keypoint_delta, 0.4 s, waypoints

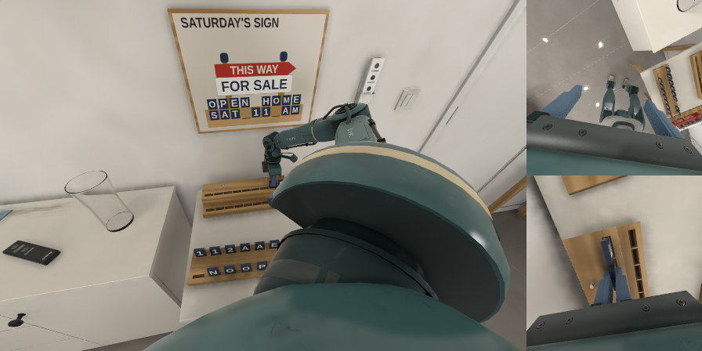R 44 548 604, 4 100 1, 17 0 -99, 7. L -387 108 -36, 0 100 0, 53 0 85, 110. Base. Head -58 40. Camera 649, 0 64 77, 100 0 0

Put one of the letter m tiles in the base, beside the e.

R503502501496500491493500505 L500500500 B500500500 E501500
